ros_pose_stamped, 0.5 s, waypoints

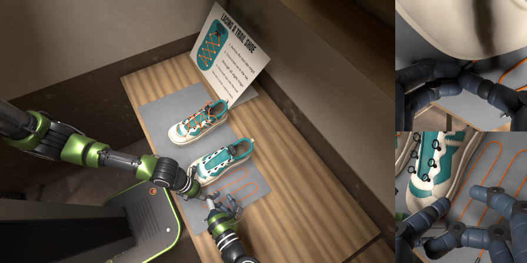R 462 -129 131, 43 56 -70, 58 -77 -26, 1, tips 0 -20 145, 12 18 147, -12 -21 97. L 373 -65 10, -1 -14 -99, 70 -71 9, 0, tips 0 6 130, 12 -10 130, -12 -5 131. Base. Camera 361 -136 800, 19 37 -91, 89 -45 0
right_pose: {position: {x: 0.4619, y: -0.1290, z: 0.1306}, orientation: {x: -0.890, y: -0.246, z: -0.308, w: 0.231}}
right_gripper: {position: 0.0012}
right_thumb: {thumb_x: 0.0000, thumb_y: -0.0202, thumb_z: 0.1451}
right_index: {index_x: 0.0115, index_y: 0.0176, index_z: 0.1468}
right_middle: {middle_x: -0.0115, middle_y: -0.0215, middle_z: 0.0974}
left_pose: {position: {x: 0.3729, y: -0.0647, z: 0.0103}, orientation: {x: 0.924, y: 0.377, z: -0.031, w: 0.061}}
left_gripper: {position: 0.0000}
left_thumb: {thumb_x: 0.0000, thumb_y: 0.0058, thumb_z: 0.1299}
left_index: {index_x: 0.0115, index_y: -0.0096, index_z: 0.1304}
left_middle: {middle_x: -0.0115, middle_y: -0.0051, middle_z: 0.1307}
base: {forward: 0.0000, left: 0.0000, turn_left: 0.000}

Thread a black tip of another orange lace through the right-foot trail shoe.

right_pose: {position: {x: 0.4621, y: -0.1292, z: 0.1305}, orientation: {x: -0.890, y: -0.246, z: -0.308, w: 0.231}}
right_gripper: {position: 0.0015}
right_thumb: {thumb_x: 0.0000, thumb_y: -0.0199, thumb_z: 0.1449}
right_index: {index_x: 0.0115, index_y: 0.0172, index_z: 0.1465}
right_middle: {middle_x: -0.0115, middle_y: -0.0220, middle_z: 0.0971}
left_pose: {position: {x: 0.3729, y: -0.0652, z: 0.0105}, orientation: {x: 0.924, y: 0.376, z: -0.032, w: 0.062}}
left_thumb: {thumb_x: 0.0000, thumb_y: -0.0005, thumb_z: 0.1261}
left_index: {index_x: 0.0115, index_y: -0.0055, index_z: 0.1288}
left_middle: {middle_x: -0.0115, middle_y: -0.0004, middle_z: 0.1282}
base: {forward: 0.0000, left: -0.0001, turn_left: 0.000}
